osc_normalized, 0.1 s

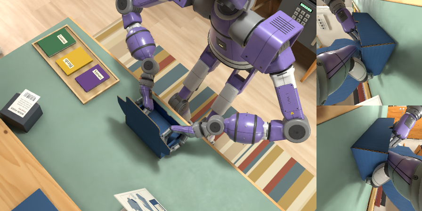R 434 -93 763, 81 -15 -56, 15 99 -4, 5, tips 14 37 123, 20 57 124, 5 58 123, -12 57 121. L 441 116 783, 81 7 -58, -7 100 2, 11, tips 13 -35 124, 21 -61 123, 4 -62 125, -13 -62 122. Base. Camera 961 435 2167, -40 -30 -87, -70 71 7

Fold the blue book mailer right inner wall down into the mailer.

[0.000, 0.000, 0.000, 0.000, 0.000, 0.000, 0.99, 0.000, 0.000, 0.000, 0.000, 0.000, 0.000, 0.000, 0.000, 0.000, 0.000, 0.000, 0.000, -0.025, 0.003, 0.059, -0.020, 0.084, 0.019, 0.33, 0.004, 0.063, 0.001, 0.000, -0.048, 0.007, 0.000, -0.035, 0.000, 0.000, -0.024, 0.000, 0.000, 0.000, 0.000]
